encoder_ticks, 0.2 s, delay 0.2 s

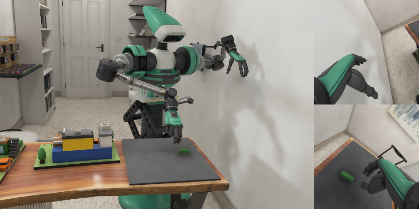R joints 95 57 -109 116 40 -73 99, 502 -222 852, 1 1 -100, 90 -43 0, 22, tips 15 28 124, 24 65 126, 6 66 126, -10 40 66, -21 39 59. L joints -37 79 80 136 88 -90 36, 361 328 1125, 0 -1 -100, -100 1 0, 96, tips 15 12 123, 21 -106 124, 4 -106 125, -13 -107 122, -28 -104 102. Torso joints 252. Base. Camera 1434 -1003 1336, -79 56 -25, 57 82 5
3126,2696,805,3372,2508,1215,3173,22,15,28,124,24,65,126,6,66,126,-10,40,66,-21,39,59,1622,2952,2960,3599,3054,1025,2453,96,15,12,123,21,-106,124,4,-106,125,-13,-107,122,-28,-104,102,252,0,0,2048

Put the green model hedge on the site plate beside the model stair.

3081,2574,804,3281,2492,1211,3231,22,15,28,124,24,65,126,6,66,126,-10,40,66,-21,39,59,1622,2953,2960,3598,3055,1025,2454,96,15,12,123,21,-106,124,4,-106,125,-13,-107,122,-28,-104,102,251,0,0,2048
